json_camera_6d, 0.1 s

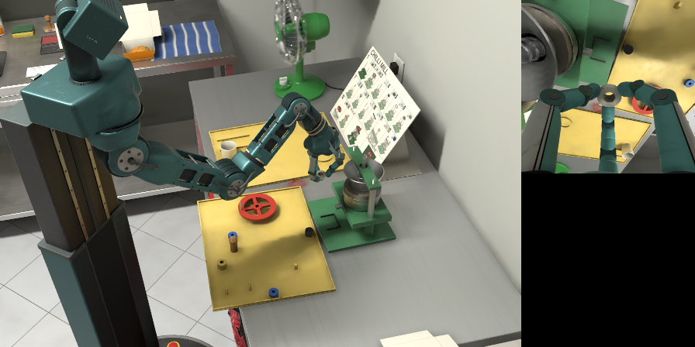R 173 -2 1785, 4 76 65, -100 1 5, 25, tips 0 -20 152, 20 11 152, -17 10 152. Base. Camera 1356, -4 -76 -64
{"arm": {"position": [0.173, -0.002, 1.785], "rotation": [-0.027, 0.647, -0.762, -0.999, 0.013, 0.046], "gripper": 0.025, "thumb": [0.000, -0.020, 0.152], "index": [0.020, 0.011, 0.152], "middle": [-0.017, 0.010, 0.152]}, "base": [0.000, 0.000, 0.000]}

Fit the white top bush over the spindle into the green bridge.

{"arm": {"position": [0.209, -0.036, 1.766], "rotation": [0.053, 0.644, -0.764, -0.998, 0.064, -0.016], "gripper": 0.010, "thumb": [0.000, -0.010, 0.148], "index": [0.005, 0.004, 0.146], "middle": [-0.004, 0.003, 0.146]}, "base": [0.000, 0.000, 0.000]}
